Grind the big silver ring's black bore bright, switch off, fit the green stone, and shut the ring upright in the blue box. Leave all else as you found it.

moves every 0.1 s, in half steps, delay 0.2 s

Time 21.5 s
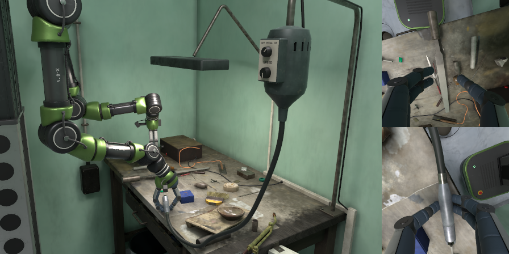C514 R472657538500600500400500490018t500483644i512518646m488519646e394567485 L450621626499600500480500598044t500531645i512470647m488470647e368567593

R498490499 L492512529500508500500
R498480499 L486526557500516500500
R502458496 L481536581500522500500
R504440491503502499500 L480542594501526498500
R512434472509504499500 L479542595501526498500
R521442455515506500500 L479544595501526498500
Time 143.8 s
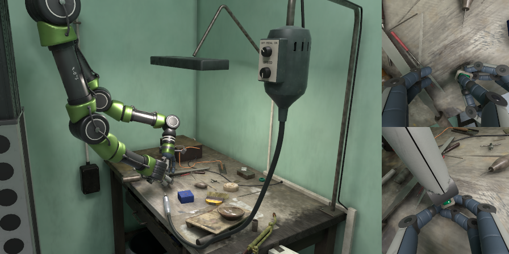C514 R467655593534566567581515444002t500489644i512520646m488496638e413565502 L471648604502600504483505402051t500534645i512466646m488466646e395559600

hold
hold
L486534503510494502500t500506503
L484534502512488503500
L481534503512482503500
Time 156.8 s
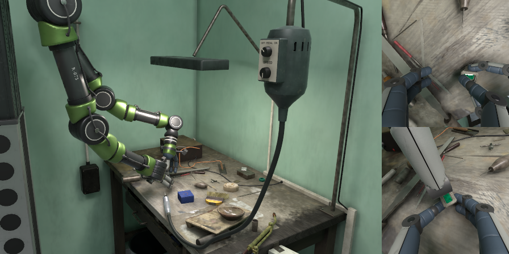C514 R467655592534566567581515444018t500492645i512523651m488531647e412566501 L473649606503600508472508404051t500534645i512466646m488466646e399558601

Rt500512495i500482496m500512500 Lt500502500
Rt500513495i500482497
Ri500483497 Lt500503500
Rt500513495m500510499 Lt500503501
Ri500482497m500512499
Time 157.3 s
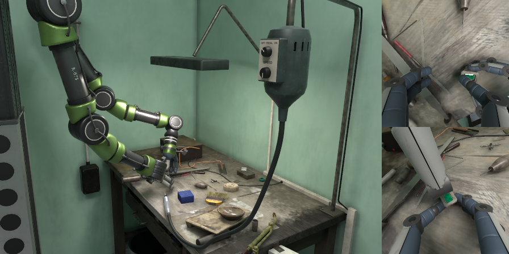C514 R466655592535566567581515444022t500494646i512524652m488541647e412566501 L473649606503600508472508404051t500534645i512466646m488466646e399558601

Rm500513499
hold
Rt500511495m500495500
Rt500512495i500482497m500489501
Rm500484501
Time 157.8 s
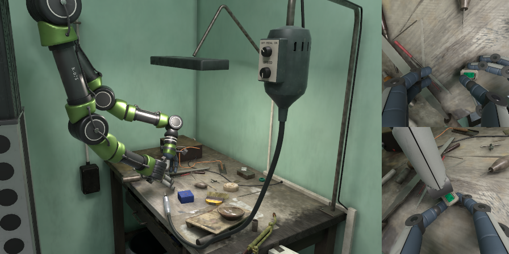C514 R466655593535565567582514444025t500496645i512526653m488551646e412566501 L473649606503600508472508404052t500535646i512466646m488466646e399558601

Rt500513495i500483498m500484501
Rm500490501
Rm500502501
hold
L496500500
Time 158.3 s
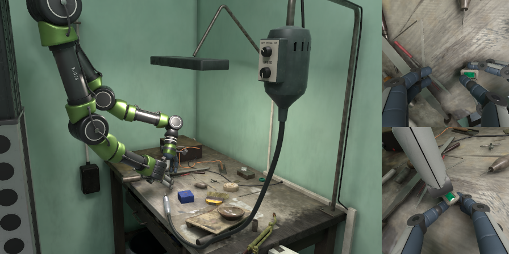C514 R466655592534566567582514444015t500499645i512528655m488534647e412566501 L473649606503600508472508404052t500535646i512466646m488466646e399558601

R500498500t500511495m500513498 L496494500
R497490497t500512495i500482498m500517498 L493484497
R490480493t500512494i500482498m500518497 L488472493
R479468487t500512494m500517497 L479464487t500500499
R470462483i500480498m500501500 L468460482t500499499
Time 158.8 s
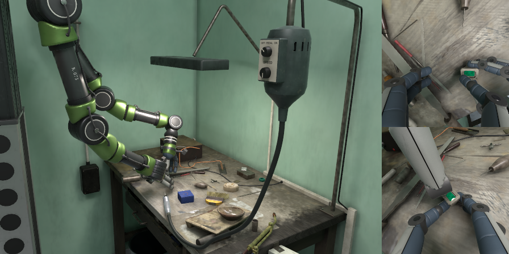C514 R466654592534566567581515444021t500501645i512530656m488548646e411566500 L472648606503600508472508404053t500537646i512466646m488466646e397559600

R463458480t500512494i500481498m500493501 L463458480
R463458480 L463458480t500499500
R470464483 L470464483
R481476490 L481476490
hold
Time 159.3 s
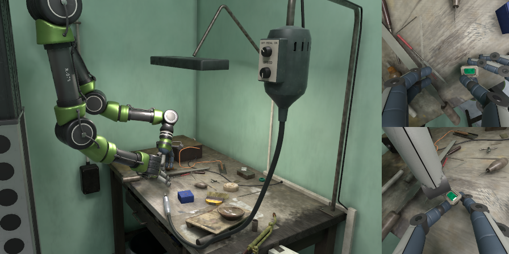C514 R461647589534566567581515444020t500503644i512533656m488549646e401568491 L466640603503600508472509404052t500536645i512466646m488466646e387563597

R496496498
hold
hold
Rt500511494i500480498m500509501
Rt500512494i500481499
